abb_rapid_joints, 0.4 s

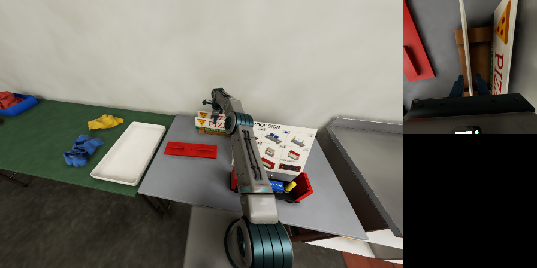R joints -7 72 17 35 -17 74 -69, 768 142 121, 1 0 -100, 100 -8 1, 29. Torso joints 591. Base. Camera 3 159 782, 68 8 -73, 11 -99 0
MoveAbsJ [-6.5,72.2,17.1,34.7,-17.0,73.8,-68.9], vmax, fine, tool0;
g_MoveTo 28.5;
Set_torso [590.6];
Set_base [0.0,0.0,0.0];

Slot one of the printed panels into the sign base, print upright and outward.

MoveAbsJ [-6.4,71.9,17.1,35.3,-17.0,73.5,-68.8], vmax, fine, tool0;
g_MoveTo 0.0;
